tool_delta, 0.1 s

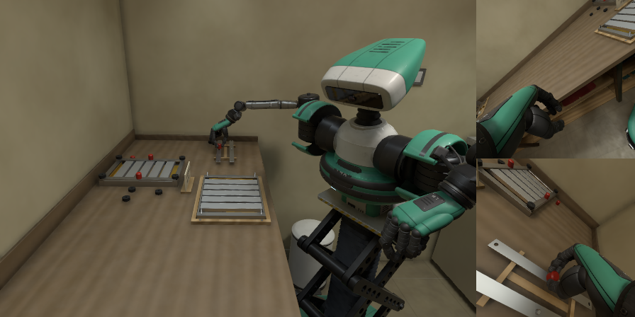R -84 522 1457, 0 100 0, -100 0 -4, 14, tips 15 30 124, 24 56 125, 7 61 125, -10 43 56, -22 42 51. L 322 378 471, 1 100 1, 100 -1 5, 16, tips 15 -31 125, 23 -61 126, 7 -62 126, -10 -40 66, -21 -39 59. Base. Camera 573, 1 38 93, 100 -3 0

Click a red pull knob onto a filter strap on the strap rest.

R500500503500500500487t501511497i499495498m499493497r500500500l500500500 L500500500500500500501t500500500m500500500r500500500l500500499 B500500500
